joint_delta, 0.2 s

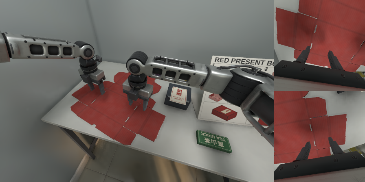R joints 79 11 -84 87 79 -93 100, 430 16 88, 0 0 -100, -41 -91 1, 60. L joints 104 36 -122 80 107 -69 14, 520 230 88, 0 0 -100, -41 -91 0, 60. Torso joints 369. Base. Head 3 43. Camera 122 4 466, 73 4 -69, 5 -100 0

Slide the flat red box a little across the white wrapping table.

R478413482388473529509500 L457491498438499520424500 B500500500
